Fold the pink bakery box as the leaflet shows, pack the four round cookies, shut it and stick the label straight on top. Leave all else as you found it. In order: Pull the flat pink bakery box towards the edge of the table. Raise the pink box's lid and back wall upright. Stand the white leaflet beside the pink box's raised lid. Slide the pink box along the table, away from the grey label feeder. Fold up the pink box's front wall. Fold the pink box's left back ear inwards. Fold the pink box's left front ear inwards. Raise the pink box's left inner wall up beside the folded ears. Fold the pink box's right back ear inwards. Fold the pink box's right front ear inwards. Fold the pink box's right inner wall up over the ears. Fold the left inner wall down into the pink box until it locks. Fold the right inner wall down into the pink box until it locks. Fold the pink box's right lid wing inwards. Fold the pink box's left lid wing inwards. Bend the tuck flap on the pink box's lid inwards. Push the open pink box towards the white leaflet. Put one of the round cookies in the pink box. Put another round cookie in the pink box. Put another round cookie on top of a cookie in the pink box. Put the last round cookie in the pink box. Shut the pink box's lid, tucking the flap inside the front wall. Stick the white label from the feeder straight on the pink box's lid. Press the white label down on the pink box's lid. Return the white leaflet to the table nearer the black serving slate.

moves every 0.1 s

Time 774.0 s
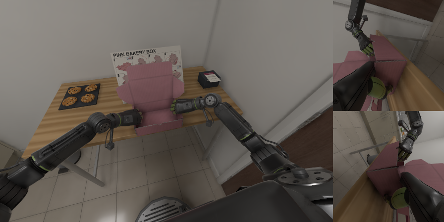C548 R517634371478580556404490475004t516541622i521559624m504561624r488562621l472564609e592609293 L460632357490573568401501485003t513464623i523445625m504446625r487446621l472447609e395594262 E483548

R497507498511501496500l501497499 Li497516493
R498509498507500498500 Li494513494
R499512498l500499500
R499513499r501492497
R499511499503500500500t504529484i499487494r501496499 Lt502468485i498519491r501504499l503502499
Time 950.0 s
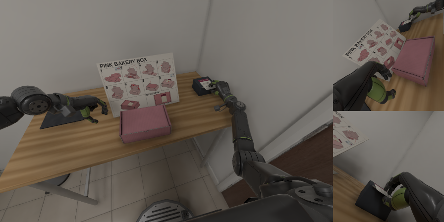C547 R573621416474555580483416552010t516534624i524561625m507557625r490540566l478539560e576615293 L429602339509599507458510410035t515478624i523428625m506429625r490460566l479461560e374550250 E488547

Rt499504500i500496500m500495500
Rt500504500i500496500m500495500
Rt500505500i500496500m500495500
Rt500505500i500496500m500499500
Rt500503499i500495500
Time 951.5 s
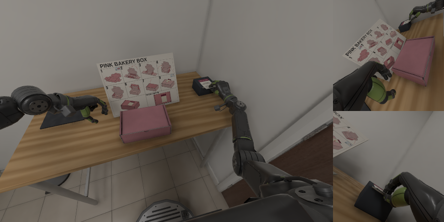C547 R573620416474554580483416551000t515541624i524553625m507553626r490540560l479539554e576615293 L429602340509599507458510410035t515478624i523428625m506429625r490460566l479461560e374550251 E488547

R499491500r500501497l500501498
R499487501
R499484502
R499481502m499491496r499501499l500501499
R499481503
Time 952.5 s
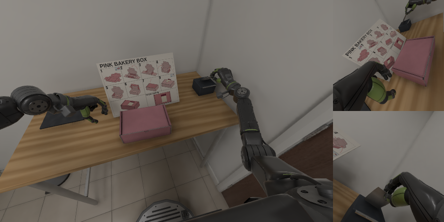C547 R572601420474555580483416552000t515542624i524553625m507552626r490542556l478542551e583609296 L429602339509599507458510410035t515478624i523428625m506429625r490460566l479461560e374549250 E488547

R499473501e510491505
R499483499e505494503
R500493499e501497501
Re499499501
hold
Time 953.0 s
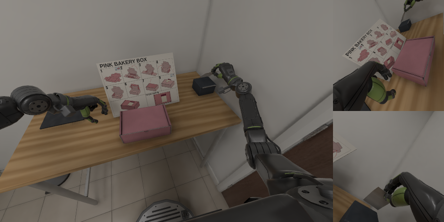C547 R572596421475555580483416552000t515542624i524553625m507552626r490542556l478542551e586607297 L429602339509599507458510410035t515478624i523428625m506429625r490460566l479461560e374550250 E488547

R498499496
R487497482
R474495466
R468494458501500499500e488528471
R468494458501501500500e473530473
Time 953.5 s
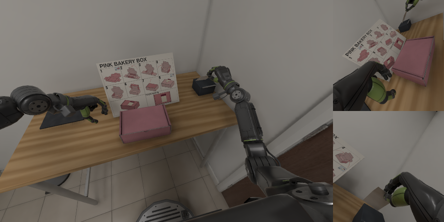C547 R561594406475554580483416552000t515542624i524553625m507552626r490542556l478542551e586614288 L429602339509599507458510410035t515478624i523428625m506429625r490460566l479461560e373550250 E488547

R468496459500501500500e468528474
R468496460
R468497462500500500500
R466496464500501499500t500511496i498494497r500501499e469516477
R463497467e477512479
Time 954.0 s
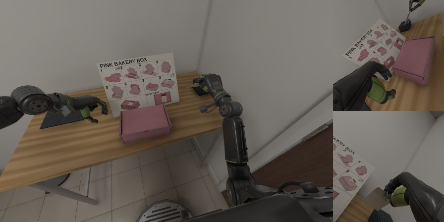C547 R543592386478554581483416552000t515542624i523553625m507552626r490543556l478542551e569627274 L429602340509599507458510410035t515478624i523428625m506429625r490460566l479461560e374550250 E488547

R460499470e484508481
R458500474500500500500e484506483
R457501476e482505485
R456501476500500499500e481505486
R456501475e481504487
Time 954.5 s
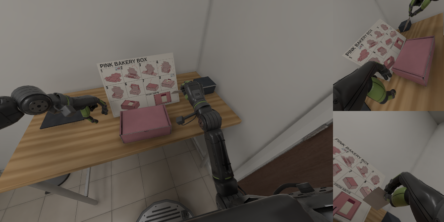C547 R519593372479555581482416552000t515542624i523553625m507552626r490543556l478542551e559631264 L429602340509599507458510410035t515478624i523428625m506429625r490460566l479461560e374550251 E488547

R456501475500501499500e481503487
R456500476e482502488
R457500476e482500490
R457501476e483500491
R457501476501500499500e485500494
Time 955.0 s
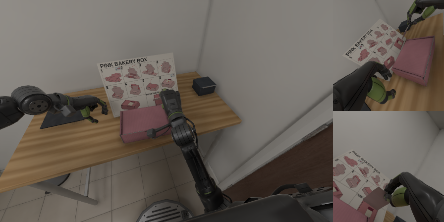C547 R495594358480555581483416552000t515542624i523553625m507552626r490543556l478542551e548631257 L429602340509599507458510410035t515478624i523428625m506429625r490460566l479461560e374550251 E488547

R458501476501501499500e487499498
R461503478e489498500
R466505480e491498502
R474510485e497499503
R483513490e502500503
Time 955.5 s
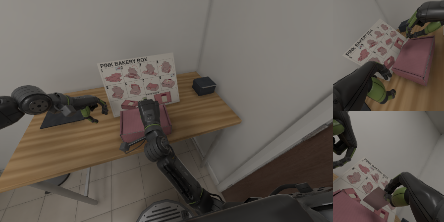C547 R477597348481554582482416552000t515542624i523553625m507552626r490543556l478542551e543631257 L429602340509599507458510410035t515478624i523428625m506429625r490460566l479461560e374550251 E488547

R493509495500500500500e503500502
hold
R501500499
hold
R501500499
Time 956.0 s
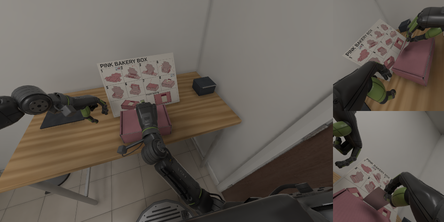C547 R475599347481554582482416552000t515542624i523553625m507552626r490543556l478542551e544631257 L429602340509599507458510410035t515478624i523428625m506429625r490460566l479461560e374550251 E488547

R500502500500500499500e502500504
R499506501e505500507
R500508499e507500506
R502507496e509501503
R503506494e509501502
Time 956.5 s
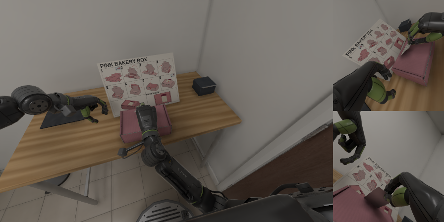C547 R475603347482554582482416552000t515542624i523553625m507552626r490543556l478542551e547631259 L429602340509599507458510410035t515478624i523428625m506429625r490460566l479461560e374550251 E488547

R503507493e509500501
R502507493e509500502
R502508494e509500502
R503508494m499491495e509500503
R503508494e509500503
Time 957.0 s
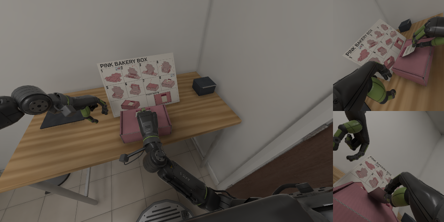C547 R476608344482554582482416552000t515542624i523553625m507552626r490543556l478542551e553631260 L429602340509599507458510410035t515478624i523428625m506429625r490460566l479461560e374550251 E488547

R502508495e508500503
R502508495e507500503
R502508496e506500501
R502509496
R502509496
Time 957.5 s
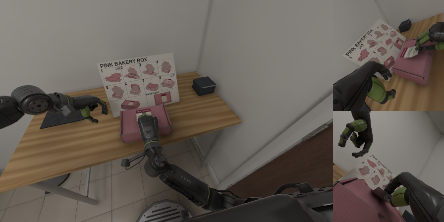C547 R476613342482554582482416552000t515542624i523553625m507552626r490543556l478542551e557631260 L429602340509599507458510410035t515478624i523428625m506429625r490460566l479461560e374550251 E488547

R502508496
hold
R501501499
hold
hold
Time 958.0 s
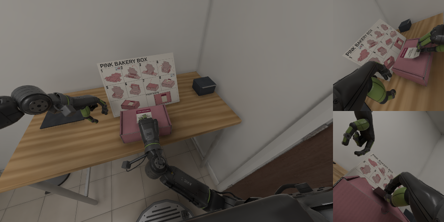C547 R476615341482554582482416552000t515542624i523553625m507552626r490543556l478542551e557632259 L429602340509599507458510410035t515478624i523428625m506429625r490460566l479461560e374550251 E488547

hold
Rt500510497
hold
hold
hold
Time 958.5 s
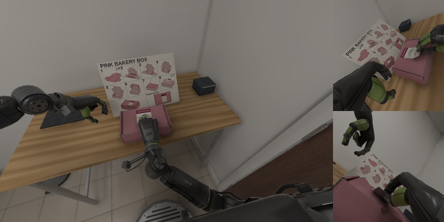C547 R476615341482554582482416552000t515541624i523553624m507552626r490543556l478542551e557632259 L429602340509599507458510410035t515478624i523428625m506429625r490460566l479461560e374550251 E488547

R502499500 L519501510496505503500
L536503522492509506500e523491548
L545504526491510508500e532489556
R502499500 L545505524492509508500e537492553
L545506521493507507500
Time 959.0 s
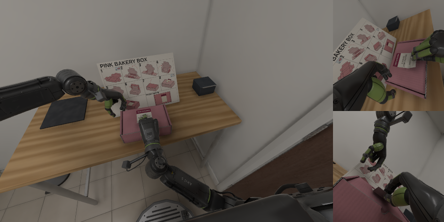C547 R476615341482555582482416552000t515541624i523553624m507551626r490543556l478542551e557631258 L448605351498600492445492417035t515478624i523428625m506429625r490460566l479461560e387546273 E488547

L543508518494505506500
L540510515496504505500
L535514512498503504500
L527517508499502502500
L519517504500501501500e517507512
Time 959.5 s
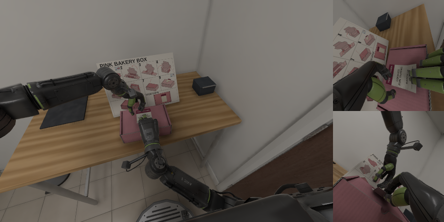C547 R476615341482554582482416552000t515541624i523553624m507551626r490543556l478542551e557632258 L466613358490598485441482421035t515478624i523428625m506429625r490460566l479461560e404549290 E488547

L510514501e510505507
L504511500e504506503
Re500502502 L500507499e502505501
Rt500511496i500495498m498490494 Lm500499501
Lm500498501
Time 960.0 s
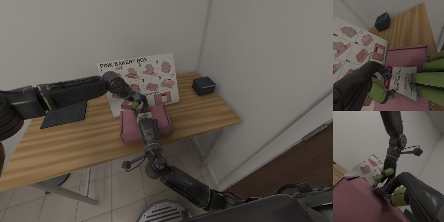C547 R476615341482554582482416551000t514541624i523553624m506551626r490543556l478542551e557632259 L468616359490599487441484421033t515478624i523430624m506430624r490460566l479461560e407550292 E488547

L499504498i501497501
L499503498
Ri499496499m501492495 L499497498m500497501
L499492496i501496502m500497502
L502491489m500498501
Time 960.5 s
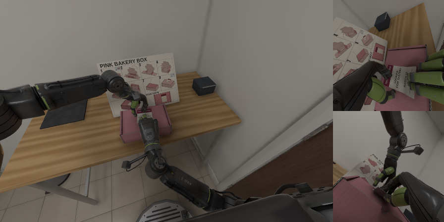C547 R476615341482554582482416552000t515541624i524553625m507551625r490543556l478542551e557632259 L468614357490599486441483421037t515478624i524427626m506427626r490460566l479461560e407549291 E488547

L504495482i500501500m500501500
L503502486
L502507494
L501508499
L501506500
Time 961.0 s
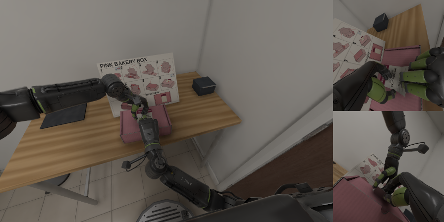C547 R476615341482555582482416552000t515541625i524553625m507551625r490543556l478542551e557632259 L469616354491599487441484421034t515478624i524431625m506429625r490460566l479461560e405549290 E488547

L500505499
Li500497500
Ri498495498m498492496 Li500496500m500498500
Li500495501m500497501
L499504498
Li500494501m500497501
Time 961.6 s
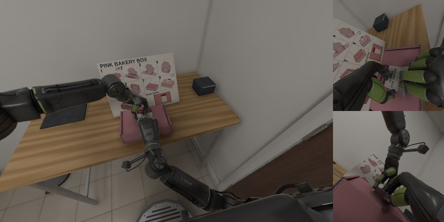C547 R476615341482555582482416552000t515541624i523553625m506551625r490543556l478542551e557632259 L469616354491599487441484421033t515478624i524431625m506430625r490460566l479461560e405550290 E488547

Rt500509497i499496498m500494497 Lm500496501
R501496499t500503499i500499499m500498499 Li500493501
R501495500t500499500i500501500m500501500 Lm500496502
R501495500t500497500i500504500m500503500 Li500493502
R500496500t500496500i500506501m500506500 Lm501496502
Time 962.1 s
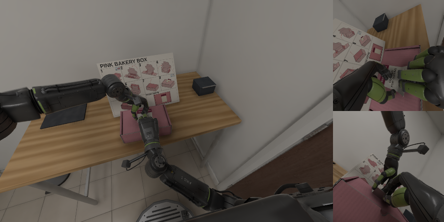C547 R476614342482554582482416552002t515537625i523555625m506553625r490543556l478542551e557632260 L469616354491599487441484421034t515478624i523430625m506429625r490460566l479461560e405550290 E488547

R500496501t500486499i500514501m500516500r500498504l500498504 Li500492502
R500496501t500486498i500511500r500499503l500499503
R500496501t500487498i500507500r500498507l501498506
R501497501t500493498m500503500r500499504 Li500492501
R501497500l500500503
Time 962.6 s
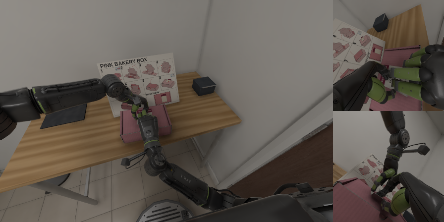C547 R476613343482554582482416551032t516520623i523567625m506568625r490541562l479539557e556631261 L469616354491599487441484421034t515478624i523430625m507429625r490460566l479461560e405550290 E488547

R501497500t499500500r500500502l500500502 Li500491501
Rt499502500r500500502l500500502 Lm500496502
Rt499504501 Li501491501
Rt499505500r500500502 Li501491501
Rt499505500 Lm500495501
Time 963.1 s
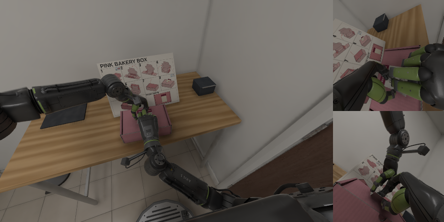C547 R476612343482554582482416551029t515523624i523567625m506568625r490541565l478539559e556631261 L469616354491599487441484421035t515478624i523428625m507429625r490460566l479461560e404550290 E488547

R501500498t499504500
R501499496r500500501
R502499494t499503501
R503499492
R503498489 Li501491501
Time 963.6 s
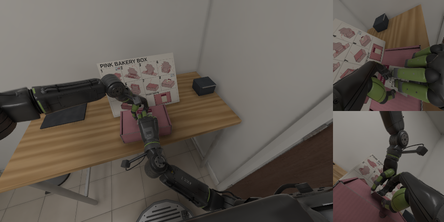C547 R476613341482554582482416552027t515525625i523567625m506568625r490540566l478539559e557632259 L469616354491599487441484421035t515478624i523429625m506428625r490460566l479461560e405549290 E488547

R504497487
R504496485t499503499 Lm500496502
R504497483 Li501492501
R504498483t500501499
R503499487t501499500
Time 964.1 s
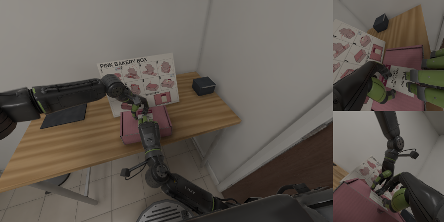C547 R478612334482554582482416551025t514528624i523567625m506568625r490540566l478539559e558632255 L469616354491599487441484421037t515478624i524426626m507427626r490460566l479461560e404550291 E488547

R502499493t501498500
R501500498 Li501495500
Lm499498501
Li500495501
Li500496501
Li500496501
Li500497501
R500500500 Lm500498501
hold
Li501498501
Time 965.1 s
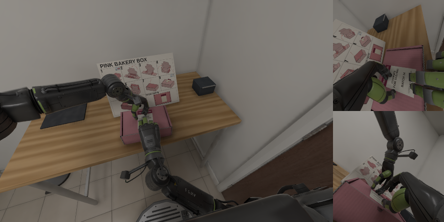C547 R478612332482554582482416552026t515526624i523567625m506568625r490541566l478539559e559632253 L469616354491599487441485421036t515478624i524427626m506428626r490460566l479461560e404550290 E488547

Lm501498501
hold
L498502498i500498500
L498496498
R500499499 L501492495i499499500m500499500
L506490489i499502499m500501499e500489499
L507492487i500503499m500502499
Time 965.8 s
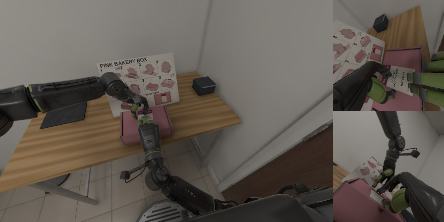C547 R478612332482555582482416552026t515526624i523567625m506568625r490540566l478539559e559632252 L470613351490599486441483421037t515478624i524426626m507427626r490460566l479461560e404547289 E488547

hold
Li500501500
hold
L501499499
R507494500
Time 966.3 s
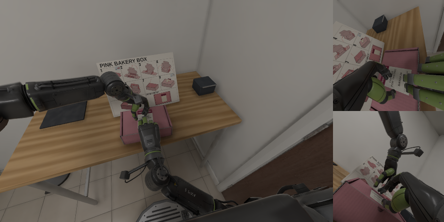C547 R478612332482555582482416552026t515526624i523567625m506568625r490541566l478539559e559632252 L471612350490599486441483421036t515479624i524428625m507428625r490460566l479461560e404545289 E488547

R518486502500501500500e511497504
R528484506500502500500e518496508
R535486511500504501500e525495512
R540492516500505502500e528495511
R544496521500506502500e529494507
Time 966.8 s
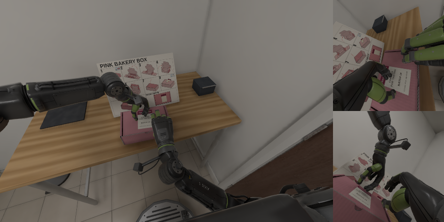C547 R493606337485554583485416553026t515526624i523567625m506568625r490541566l478539559e570631257 L471613350490599486441483421036t515479624i524428625m507428625r490460566l479461560e404546289 E488547

R546499523500507502500e528493504
R547499523500507502500e527492503
R546499523500507502500e527491503 L500499499
R546499523500507502500e525490504
R535499517500506501500e518492503
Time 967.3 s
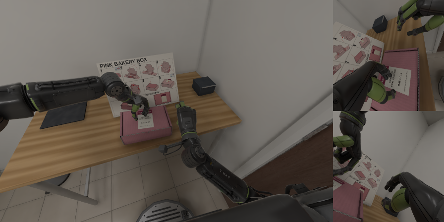C547 R516606349493554584495416554026t515526624i523567625m506568625r490541566l478539559e585626258 L470612350490599486441483421036t515479624i524428625m507428625r490460566l479461560e404546289 E488547

R516499507
hold
hold
hold
hold
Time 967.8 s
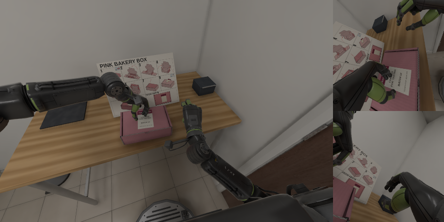C547 R523606353496555584497416554026t515526624i523567625m506568625r490541566l478539559e587625259 L470613350490599486441483421036t515479624i524428625m507428625r490460566l479461560e404546289 E488547

hold
hold
R499498498
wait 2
R500499499
L501501496
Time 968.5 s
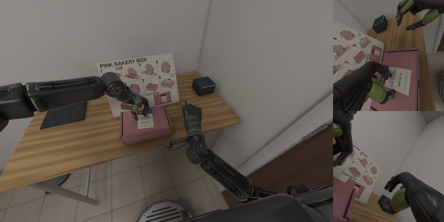C547 R523606353496555584497416554026t515526624i523567625m506568625r490541566l478539559e587625259 L470613350490599486441483421036t515479624i524428625m507428625r490460566l479461560e404546289 E488547

L502505490
L502508489
L501508493
L500506498
L500504499
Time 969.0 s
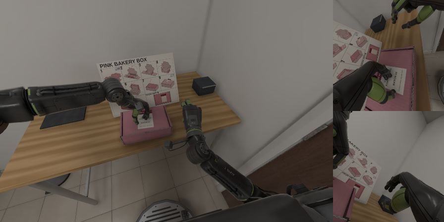C547 R523606353496555584497416554026t515526624i523567625m506568625r490541566l478539559e587625259 L471616347490599487441483421035t515479624i524429625m507429625r490460566l479461560e403547289 E488547

L500504499
hold
L499500498
L499493498i500498501m500498501
L501490492m500498501
L504492480
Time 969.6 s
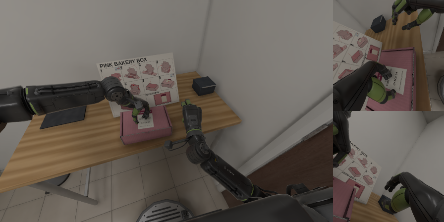C547 R523606353496555584497416555026t515526624i523567625m506568625r490541566l478539559e587625259 L472614346490599486441483421036t515478624i523428626m507428626r490460566l479461560e402546288 E488547

L504499477m500500499
L502506487m500501499
L501509496499500500500
L500507500
L500504500
